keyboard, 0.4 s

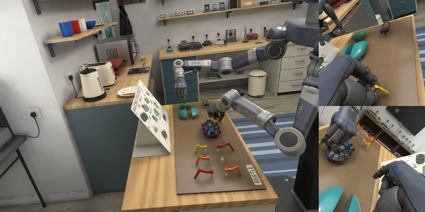R 89 539 1206, -1 97 -25, -3 -25 -97, 62, tips 15 -6 124, 15 99 125, 6 44 74, -10 40 66, -22 39 59. L 256 605 1049, 12 97 20, 49 12 -86, 0, tips 16 -38 123, 23 -54 125, 6 -52 125, -10 -43 56, -22 -42 51. Base. Camera 1480, -5 42 91, 99 12 0

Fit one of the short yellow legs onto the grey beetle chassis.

L> f5
